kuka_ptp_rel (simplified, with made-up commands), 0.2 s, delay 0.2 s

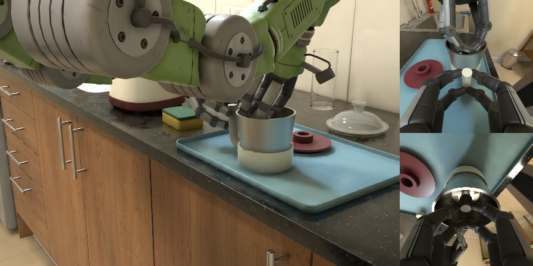R joints -10 -17 76 53 83 -147 -117, 461 -31 94, -10 36 -93, -96 -27 0, 18, tips 19 -17 145, 18 17 145, -18 3 143, -18 -5 142. L joints 9 -5 48 55 115 -140 52, 478 53 73, -13 -85 -51, -99 15 0, 11, tips 19 14 146, 18 -13 147, -18 -6 144, -18 7 144. Torso joints 787. Base. Camera -192 -585 333, 65 70 -30, 73 -68 -1

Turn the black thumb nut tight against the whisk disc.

R: GRIP(3.1)
R: SET_ring({ring_x 0.0, ring_y -0.1, ring_z 0.9})
L: GRIP(0.0)
L: SET_thumb({thumb_x 0.2, thumb_y -3.0, thumb_z -1.1})
L: SET_index({index_x 0.0, index_y 3.2, index_z -0.9})
L: SET_middle({middle_x 0.0, middle_y 3.8, middle_z -1.2})
L: SET_ring({ring_x 0.0, ring_y -3.9, ring_z -1.8})
